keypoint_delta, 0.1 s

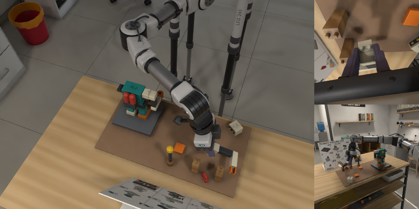R 136 926 452, 30 95 -14, 23 7 97, 27. Base. Camera 1025, -4 82 56, 100 5 0

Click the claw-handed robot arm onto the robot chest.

R489455512522497523500496470 B500500500
